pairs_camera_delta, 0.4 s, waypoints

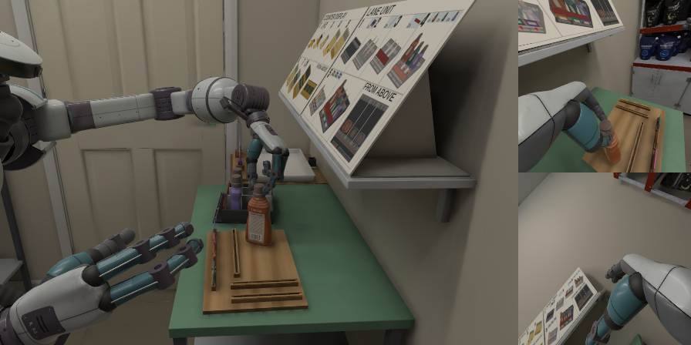R -141 87 484, 58 -44 69, 73 -11 -68, 119, tips 21 -14 152, 30 130 154, 6 130 155. L 4 33 953, -23 97 2, -79 -20 58, 10, tips 21 -36 153, 23 -80 154, 9 -54 88. Camera 548, 2 -93 -36

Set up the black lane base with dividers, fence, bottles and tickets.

R: position x=+0 y=+0 z=+0 | L: position x=-4 y=-42 z=+13 rotation rx=+0.2 ry=-7.2 rz=-2.7 grip=-10 thumb thumb_x=+2 thumb_y=-15 thumb_z=-4 index index_x=+2 index_y=+13 index_z=-4 middle middle_x=+0 middle_y=+0 middle_z=-5
